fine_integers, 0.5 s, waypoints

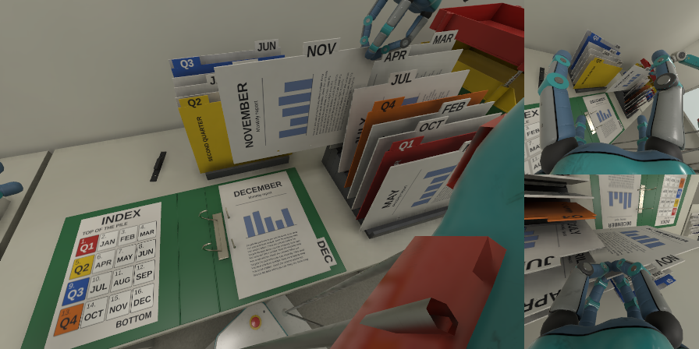R 314 -462 1061, 15 43 -89, 92 27 28, 1, tips 0 -7 121, 7 0 123, 0 8 122, -6 0 122. L 449 89 1075, 31 -93 -18, 6 -17 98, 126, tips 0 73 123, 73 0 123, 0 -73 123, -73 0 123. Base. Head -40 52. Camera 132 -49 1215, 47 -40 -79, -64 -77 0
31423,-46223,106126,-16939,-23897,-6796,105,0,-676,12142,713,0,12268,0,769,12196,-644,0,12230,44932,8944,107529,17372,2808,2295,12610,0,7272,12312,7279,0,12309,0,-7277,12309,-7280,0,12308,0,0,0,-6982,9065

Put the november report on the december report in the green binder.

29781,-40129,106357,-17527,-21447,-8957,0,0,1940,10028,-3187,100,7768,100,-2931,8396,3156,100,8030,44997,9008,107467,17362,2819,2284,12610,0,7273,12312,7279,0,12309,0,-7277,12309,-7280,0,12308,2,-1,0,-6980,9061
